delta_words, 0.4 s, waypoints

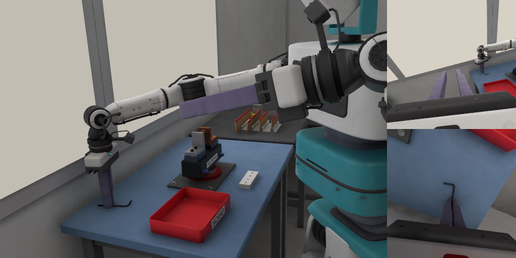R -276 483 955, 0 100 0, -16 0 -99, 4. L -4 118 529, -89 25 38, 42 12 90, 30. Base. Camera 1355, -2 27 96, 100 6 0

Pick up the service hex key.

R right 2 up 15 near 1 cw 1 tipleft 1 close 4 L left 28 down 2 away 9 tipaway 7 cw 2 tipright 9 B500500500
